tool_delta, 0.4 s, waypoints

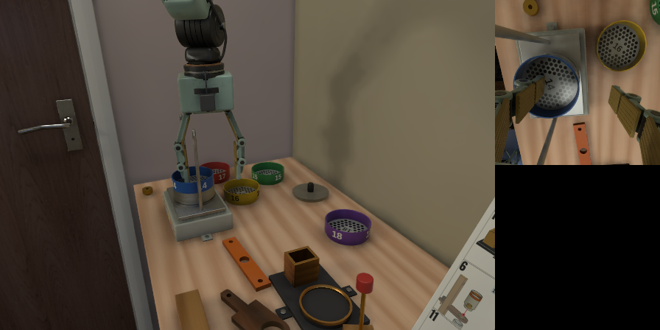R -100 351 798, 0 100 0, 99 0 15, 112. Camera 1273, -1 39 92, 100 3 0

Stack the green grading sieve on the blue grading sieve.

R500500494500500500509
